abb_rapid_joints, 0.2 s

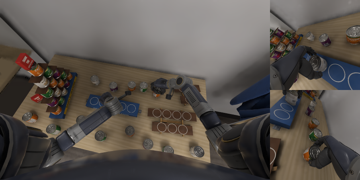R joints 57 27 -79 67 60 -50 -59, 473 -158 50, 0 0 -100, 56 83 0, 50, tips 15 14 124, 24 79 125, 6 80 125, -10 40 64, -21 39 58. L joints 81 19 -130 94 -22 -80 92, 379 154 77, 0 0 -100, -79 -61 0, 66, tips 15 -6 125, 24 -87 126, 6 -88 125, -10 -41 58, -22 -40 53. Torso joints 690. Base. Head 0 63. Camera 96 0 811, 45 0 -89, 0 -100 0
T_ROB_R: MoveAbsJ [57.4,26.8,-79.0,67.0,59.8,-50.3,-59.1], vmax, fine, tool0;
T_ROB_R: g_MoveTo 50.1;
T_ROB_R: Set_thumb [15.1,14.3,124.4];
T_ROB_R: Set_index [23.6,79.0,125.3];
T_ROB_R: Set_middle [6.1,79.7,125.4];
T_ROB_R: Set_ring [-9.8,40.2,63.9];
T_ROB_R: Set_little [-21.2,39.3,57.5];
T_ROB_L: MoveAbsJ [81.1,19.5,-129.9,93.6,-22.4,-80.3,92.2], vmax, fine, tool0;
T_ROB_L: g_MoveTo 66.1;
T_ROB_L: Set_thumb [15.5,-6.4,124.6];
T_ROB_L: Set_index [24.0,-87.2,125.5];
T_ROB_L: Set_middle [5.6,-87.7,125.5];
T_ROB_L: Set_ring [-9.8,-41.5,57.7];
T_ROB_L: Set_little [-22.0,-40.4,52.9];
Set_torso [690.5];
Set_base [0.0,0.0,0.0];
Set_head [-0.1,63.0];

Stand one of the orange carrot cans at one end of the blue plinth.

T_ROB_R: MoveAbsJ [60.5,26.0,-80.5,72.7,55.6,-52.5,-53.2], vmax, fine, tool0;
T_ROB_R: g_MoveTo 35.1;
T_ROB_R: Set_thumb [18.2,49.2,115.5];
T_ROB_R: Set_index [21.7,59.9,122.3];
T_ROB_R: Set_middle [6.1,61.6,120.4];
T_ROB_R: Set_ring [-9.8,40.2,61.0];
T_ROB_R: Set_little [-20.2,39.8,54.6];
T_ROB_L: MoveAbsJ [81.5,21.4,-129.6,99.2,-20.6,-83.5,89.5], vmax, fine, tool0;
T_ROB_L: g_MoveTo 69.3;
T_ROB_L: Set_thumb [15.5,-4.1,124.4];
T_ROB_L: Set_index [23.9,-88.5,125.4];
T_ROB_L: Set_middle [6.1,-88.7,125.4];
T_ROB_L: Set_ring [-9.8,-40.6,63.7];
T_ROB_L: Set_little [-21.0,-39.1,57.7];
